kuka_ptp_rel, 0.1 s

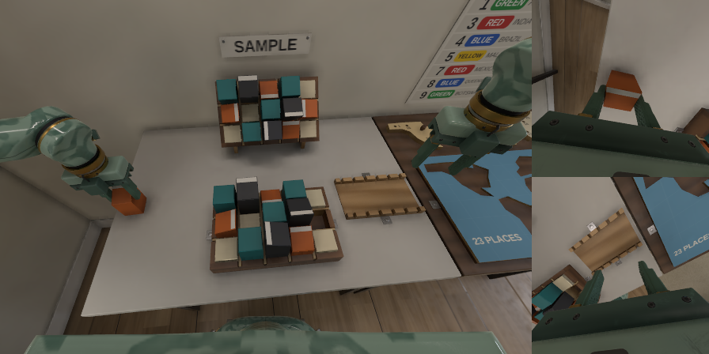R joints 126 70 -119 115 -115 99 -152, 441 -356 180, 0 0 -100, -27 -96 0, 62. L joints 111 66 -124 111 -117 78 -149, 440 355 63, 0 0 -100, 14 -99 0, 48. Torso joints 264. Base. Camera 169 0 528, 57 0 -82, -1 -100 0

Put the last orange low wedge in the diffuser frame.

R: PTP_REL {A1 0.04, A2 0.09, A3 -0.01, A4 0.09, A5 -0.03, A6 0.03, A7 -0.01}
L: PTP_REL {A1 1.32, A2 0.50, A3 0.22, A4 0.67, A5 0.18, A6 1.55, A7 -0.61}
L: GRIP(38.0)
